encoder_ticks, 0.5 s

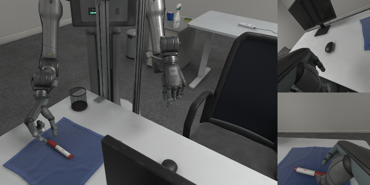R joints 16 8 100 -2 -63 67, 724 -272 794, 47 43 -77, 68 -73 1, 17, tips 18 31 148, 18 80 149, 7 52 88, -12 48 78, -25 47 71. L joints 29 8 110 4 -101 10, 669 230 888, 0 0 -100, -100 0 0, 24, tips 18 -27 148, 18 -84 149, 7 -52 88, -12 -48 79, -25 -46 71. Torso joints 724. Camera 1438 -70 1482, -81 18 -56, 18 98 5
2227,2143,3181,2022,1332,2814,17,18,31,148,18,80,149,7,52,88,-12,48,78,-25,47,71,2381,2134,3303,2096,895,2161,24,18,-27,148,18,-84,149,7,-52,88,-12,-48,79,-25,-46,71,724

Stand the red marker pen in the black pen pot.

2215,2128,3114,2008,1411,2814,17,18,31,148,17,81,149,7,51,89,-12,49,78,-25,46,71,2381,2134,3301,2096,896,2160,23,18,-27,148,18,-84,149,8,-52,88,-12,-47,78,-25,-46,71,724
